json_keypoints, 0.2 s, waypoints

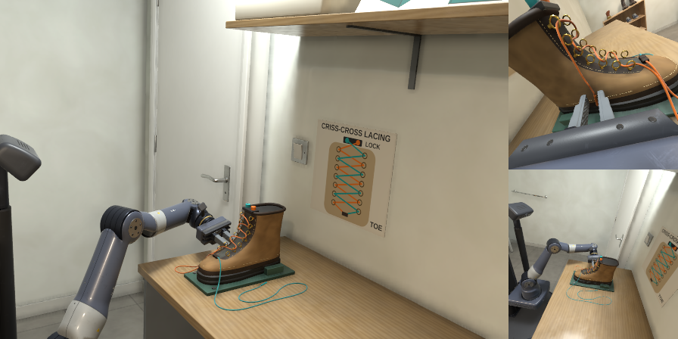R 582 51 75, 22 -94 -28, -97 -18 -17, 20. Base. Camera -205 -1167 642, 56 80 -21, 83 -56 6
{"arm": {"points": [555.9, 162.9, 108.6, 601.6, 54.2, 78.8, 563.3, 47.2, 72.1]}, "base": [0.0, 0.0, 0.000]}

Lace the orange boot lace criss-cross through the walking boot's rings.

{"arm": {"points": [553.7, 163.7, 109.6, 598.8, 54.6, 79.4, 558.0, 47.8, 72.4]}, "base": [-0.2, 0.0, 0.000]}
